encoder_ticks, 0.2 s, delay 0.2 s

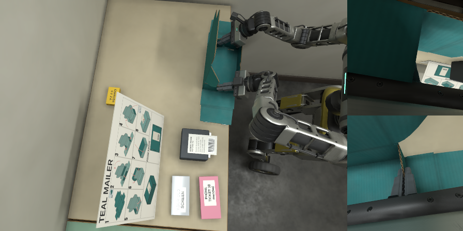R joints 15 23 -9 116 23 -86 10, 506 -237 47, 64 10 -77, 16 -99 0, 2. L joints 97 -1 -125 107 38 -84 -49, 466 -11 46, 80 7 -60, -10 100 -1, 3. Torso joints 362. Base. Camera 581 427 1011, 5 -27 -96, -97 -23 1
2222,2315,1949,3368,2307,1075,2160,2,3153,2041,621,3264,2480,1098,1493,3,362,0,0,2048

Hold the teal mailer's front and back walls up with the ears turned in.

2219,2324,1946,3378,2338,1067,2136,0,3141,2026,620,3270,2483,1055,1521,0,361,0,0,2048
